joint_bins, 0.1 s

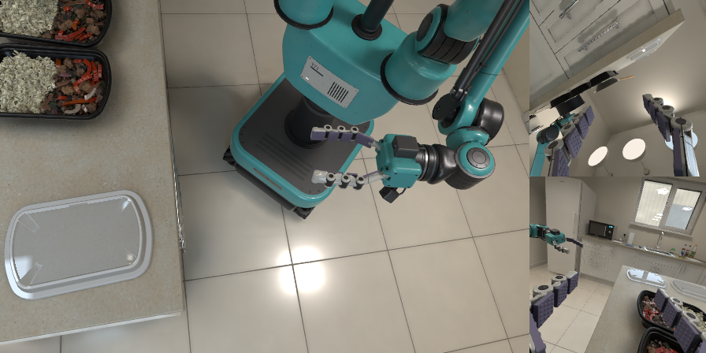R joints 51 20 131 86 105 89, 474 -335 301, 58 81 -7, 81 -58 -1, 116. L joints 22 14 144 83 81 76, 513 104 247, 52 -85 -12, 84 48 26, 82. Torso joints 15. Camera 832 99 800, -38 -8 -92, -57 80 17

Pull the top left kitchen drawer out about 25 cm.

128 128 128 128 128 128 255 122 132 126 122 126 118 166 128
